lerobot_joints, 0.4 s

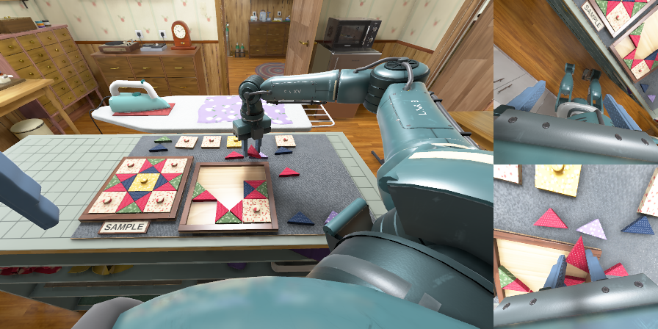R joints 100 58 -109 92 -85 80 42, 487 -342 76, 0 0 -100, -16 -99 0, 36. L joints 146 37 -100 120 -40 90 -101, 269 106 332, 0 0 -100, 0 -100 0, 110. Torso joints 396. Base. Head -35 43. Camera 97 -48 469, 60 -42 -68, -58 -82 0
{"right_j1.pos": 100.2, "right_j2.pos": 58.3, "right_j3.pos": -109.0, "right_j4.pos": 92.0, "right_j5.pos": -85.0, "right_j6.pos": 79.7, "right_j7.pos": 41.7, "right_grip.pos": 33, "left_j1.pos": 145.6, "left_j2.pos": 36.7, "left_j3.pos": -100.0, "left_j4.pos": 120.0, "left_j5.pos": -40.0, "left_j6.pos": 90.2, "left_j7.pos": -100.6, "left_grip.pos": 100, "t1.pos": 395.8, "forward.pos": 0.0, "left.pos": 0.0, "turn_left.pos": 0.0, "pan.pos": -35.2, "tilt.pos": 43.0}

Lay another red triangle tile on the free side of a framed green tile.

{"right_j1.pos": 98.5, "right_j2.pos": 46.2, "right_j3.pos": -107.0, "right_j4.pos": 93.5, "right_j5.pos": -84.4, "right_j6.pos": 78.7, "right_j7.pos": 14.8, "right_grip.pos": 30, "left_j1.pos": 145.5, "left_j2.pos": 36.7, "left_j3.pos": -100.1, "left_j4.pos": 120.2, "left_j5.pos": -40.1, "left_j6.pos": 90.0, "left_j7.pos": -100.5, "left_grip.pos": 100, "t1.pos": 396.8, "forward.pos": 0.0, "left.pos": 0.0, "turn_left.pos": 0.0, "pan.pos": -35.0, "tilt.pos": 43.0}
